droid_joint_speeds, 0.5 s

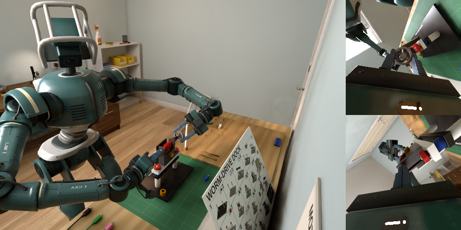R joints 69 41 -87 92 -5 41 15, 474 8 165, -2 100 0, -50 -1 -87, 0. L joints 85 45 -90 69 -30 93 136, 471 173 166, -44 -77 -47, 70 2 -71, 43. Torso joints 333. Base. Camera 859 -524 637, -47 77 -42, 85 53 3

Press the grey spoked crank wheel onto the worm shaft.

[-0.01, 0.10, 0.02, -0.01, 0.00, 0.11, 0.00, 0.95, 0.00, -0.01, 0.00, 0.00, 0.00, -0.01, 0.00, 0.47, 0.000, 0.000, 0.000, 0.000]
